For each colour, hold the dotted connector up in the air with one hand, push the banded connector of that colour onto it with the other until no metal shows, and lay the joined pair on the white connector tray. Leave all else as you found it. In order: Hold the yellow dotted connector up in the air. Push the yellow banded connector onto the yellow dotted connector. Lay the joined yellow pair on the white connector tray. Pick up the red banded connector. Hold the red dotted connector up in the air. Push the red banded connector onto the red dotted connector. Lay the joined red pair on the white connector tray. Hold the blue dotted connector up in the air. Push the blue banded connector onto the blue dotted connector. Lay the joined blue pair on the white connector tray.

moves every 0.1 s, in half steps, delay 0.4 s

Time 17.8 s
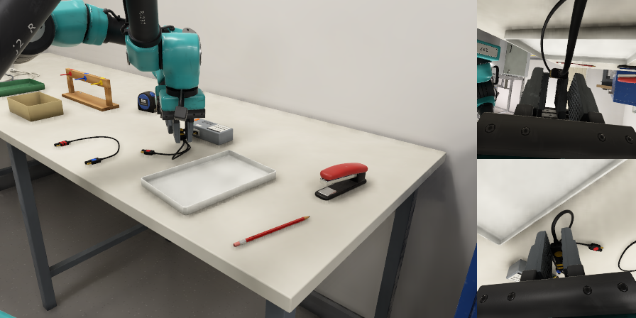C524 R469583467497599510404500472016 L466581473521565427596501528034

R529500478500514500500 L458460537499496501500
R544500464499522499500 L448456539499494501500
R559502454500532497500 L446460537499494501500
R566504449503540497500 L456466527500494500500
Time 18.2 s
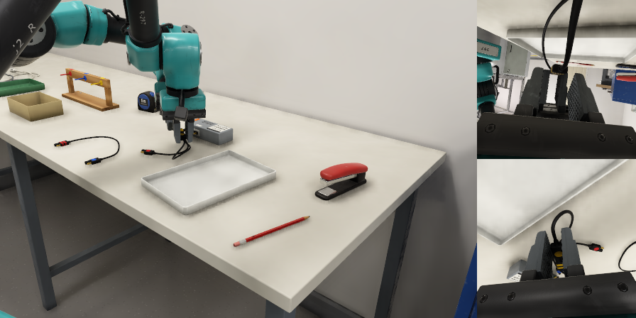C524 R469583466497599510404500473016 L465579476521565427596500528034

R569512446504548498500 L468478520
R562524451503552500500 L481486512499498499500
R554538460501550501500
R538548470500542500500
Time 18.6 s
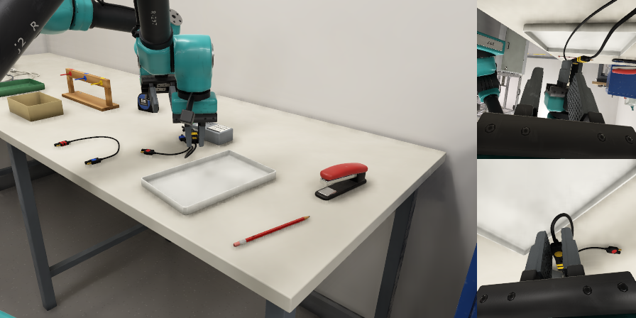C524 R478583459499599510401500489016 L455570485524565428595501532034

R523552481500532500500
R512550490499520501500
R505542494497510503500
R501528499
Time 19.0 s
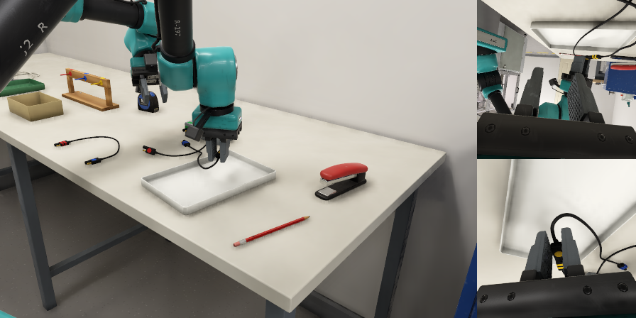C524 R492588449503599512403500526016 L450566488526564428594501534034

R500514500
R500504500
hold
hold
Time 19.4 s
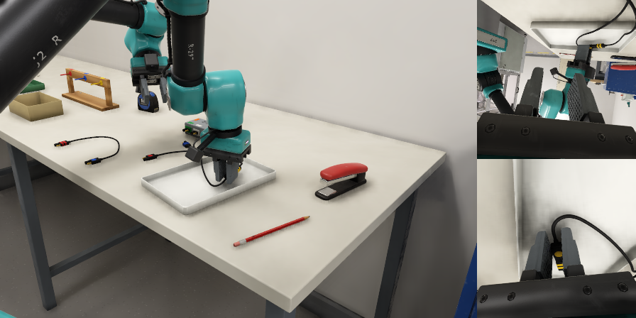C524 R495599446504599510409499542016 L450567487526564428594501534034

R500500500500500500518 L497500500501500501500
L485502502504502501500
L468502506507504501500
R500496500 L444506511513508501500
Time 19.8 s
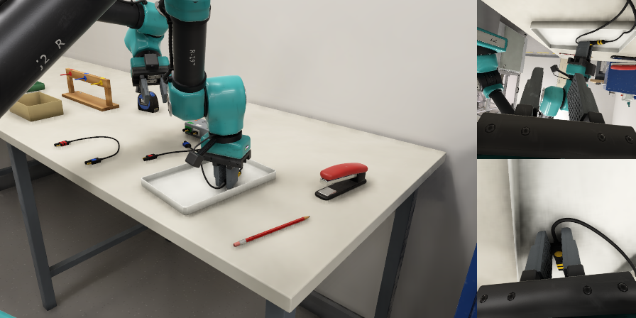C524 R495601446504599510409499542016 L450567487526564428594501534034

R500492500499498499500 L424510514520514502500
R499484501499492499500 L400516519527520500500
R497478503496482499500 L389522523533526500500
R492470506493466499500 L381528523533534500500
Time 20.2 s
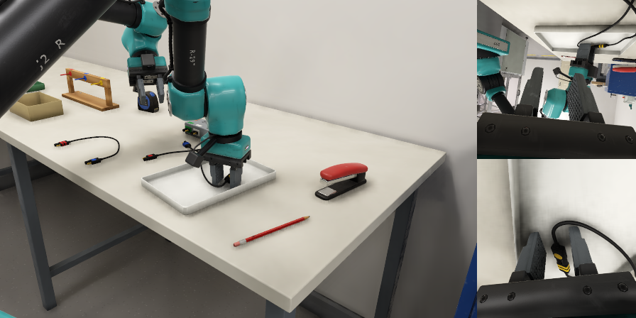C524 R495601446504599510409499542034 L447567488524567429594501533034

R483468509490450499500 L383534523533540500500
R475470515489436500500 L383544523535550500500
R467472521487426502500 L388550524535558500500
R456476530487422505500 L400558522531566499500
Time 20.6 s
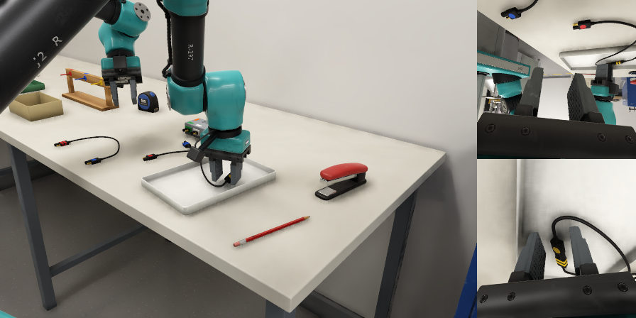C524 R495597446504600508407501536034 L426571492515579440598496519034

R449480535488420508500 L414562519527570500500
R442486539489418512500 L437558515521564501500
R437488542492418514500 L457550512514550499500
R432492547492416517500 L475538507507534498500
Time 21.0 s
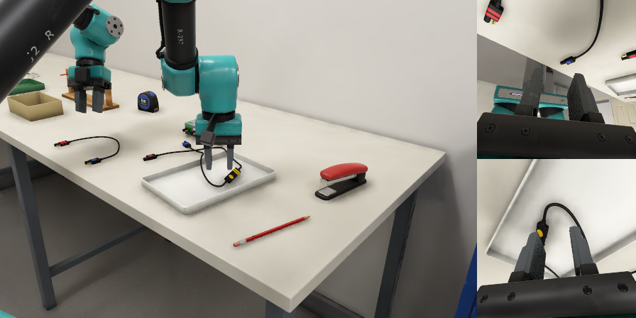C524 R490591449502600502400502491034 L401580497498591459598494482034

R431492548495416520500 L489524503503518500500
R432498547497420524500 L496510502501506501500
R430502547498418526500
R435506544501420528500 L500500500
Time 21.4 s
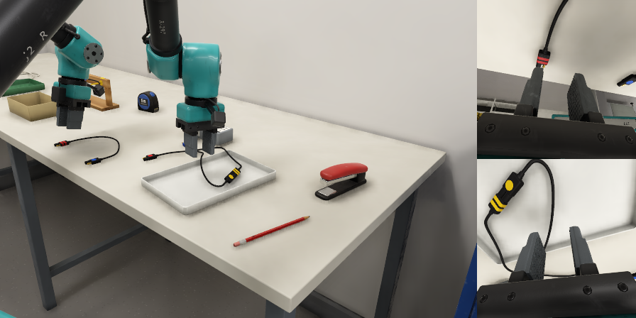C524 R478587457496600493424492436034 L387592500485596478580499440034

R438508541504422531500
R443514538507424534500
R448518533507426537500
R460522526507436534500
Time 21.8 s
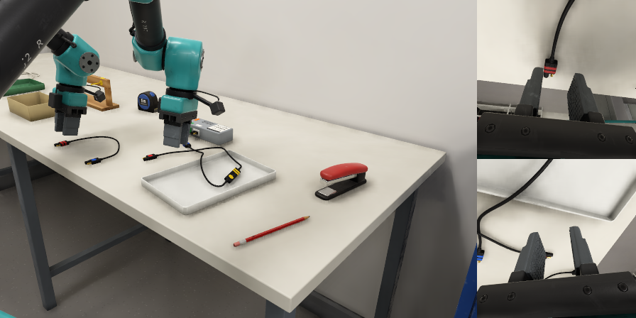C524 R462587468487598484478482404034 L385595501483597480574500433034

R468522520507452528500
R479520514505468521500
R488516508505482513500
R496510502503492506500
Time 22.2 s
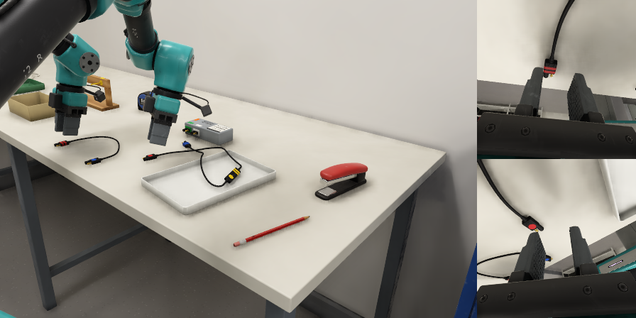C524 R450589476474594476538487408034 L385595501483597480575500433034

hold
hold
hold
R499510504 L494510500
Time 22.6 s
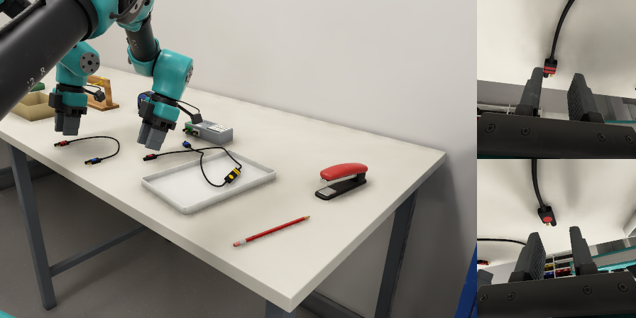C524 R445594479467590472562499422034 L385595501483597480575500433034

R499520507 L490520502500498500500
R499528507 L489528503
R499530504 L490530502500498500500
R499524501 L493524502
